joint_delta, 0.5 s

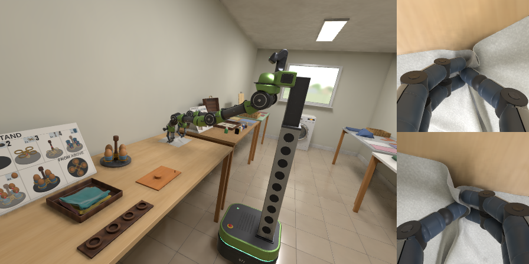R joints -9 56 30 12 -47 161, 813 -86 843, 1 1 -100, -92 -38 -1, 0, tips 0 -5 141, 12 7 144, -12 8 145. L joints -7 55 31 11 -50 162, 809 116 841, -3 1 -100, 93 -36 -3, 0, tips 0 6 145, 12 -5 147, -12 -3 147. Torso joints 568. Base. Camera -61 1470 1381, 39 -88 -26, -90 -43 11

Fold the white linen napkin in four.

R501488550498460503501t500515492i500487494m500487493 L502478569507464498500t500475486i500520489m500519490 B500500500
